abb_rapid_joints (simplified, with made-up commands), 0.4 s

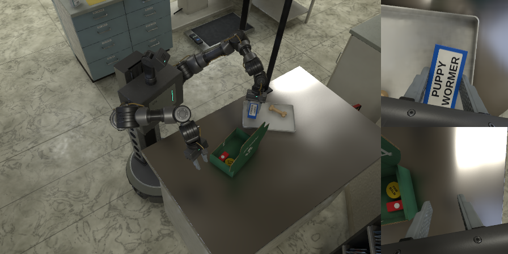R joints 145 18 -126 84 -69 34 -28, 604 -209 161, 36 1 -93, 1 -100 0, 44. L joints 136 43 -125 95 -66 36 -99, 556 319 40, 13 -27 -95, -89 -45 1, 49. Torso joints 615. Base. Camera 1059 -792 1423, -40 45 -80, 75 66 -1
T_ROB_R: MoveAbsJ [144.7,17.7,-125.8,84.2,-68.7,34.1,-27.5], v10, fine, tool0;
T_ROB_R: g_MoveTo 44.0;
T_ROB_L: MoveAbsJ [135.6,42.6,-125.4,95.0,-65.9,36.1,-98.6], v10, fine, tool0;
T_ROB_L: g_MoveTo 48.9;
Set_torso [614.8];
Set_base [0.0,0.0,0.0];

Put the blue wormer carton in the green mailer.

T_ROB_R: MoveAbsJ [144.6,17.5,-125.8,83.9,-68.7,34.2,-27.6], v10, fine, tool0;
T_ROB_L: MoveAbsJ [139.6,39.4,-125.8,89.2,-70.5,42.2,-102.6], v150, fine, tool0;
T_ROB_L: g_MoveTo 46.1;
